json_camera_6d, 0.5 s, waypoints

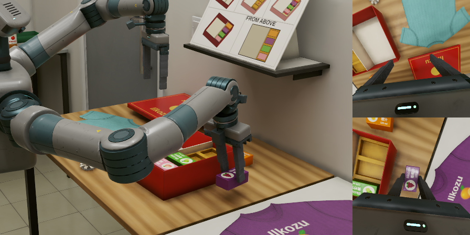R 156 156 1503, 16 86 48, 69 25 -68, 46. L -74 -127 1861, -2 94 33, -43 -31 85, 128. Base. Camera 714, 2 -94 -33
{"right": {"position": [0.156, 0.156, 1.503], "rotation": [0.710, -0.438, 0.552, 0.686, 0.254, -0.682], "gripper": 0.046}, "left": {"position": [-0.074, -0.127, 1.861], "rotation": [-0.903, 0.126, -0.411, -0.429, -0.310, 0.848], "gripper": 0.128}, "base": [0.000, 0.000, 0.000]}

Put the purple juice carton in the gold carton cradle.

{"right": {"position": [0.153, 0.095, 1.487], "rotation": [0.585, -0.476, 0.656, 0.800, 0.208, -0.563], "gripper": 0.044}, "left": {"position": [-0.074, -0.127, 1.861], "rotation": [-0.903, 0.126, -0.411, -0.429, -0.309, 0.849], "gripper": 0.128}, "base": [0.000, 0.000, 0.000]}
